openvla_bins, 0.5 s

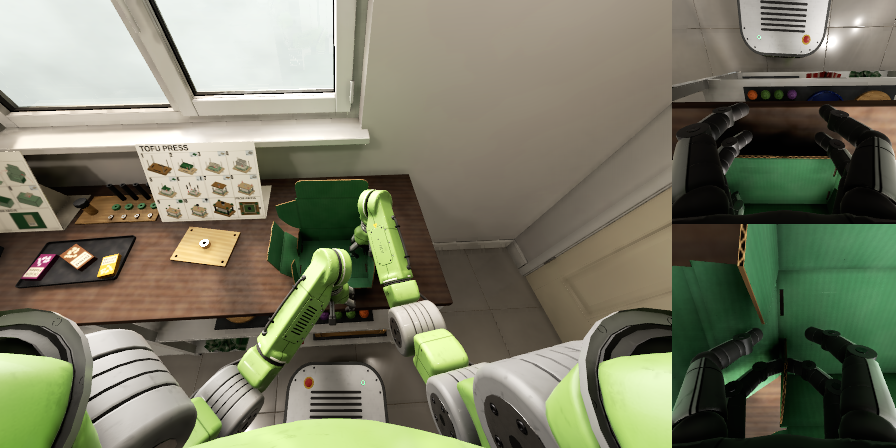R 105 95 830, 0 58 81, -100 2 -2, 46, tips 19 -31 147, 18 31 147, -18 7 139, -18 -7 138. L -12 241 708, 0 59 81, -100 1 -1, 78, tips 19 47 147, 18 -47 146, -18 -47 146, -18 47 146. Base. Head 0 54. Camera 770, 0 -59 -81

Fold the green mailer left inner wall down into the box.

128 128 128 128 128 128 93 128 128 128 128 128 128 128 128 128 128 128 128 128 104 143 128 128 128 158 128 128 128 128 128 128 128 128 128 128 128 128 128 128 128 128 128
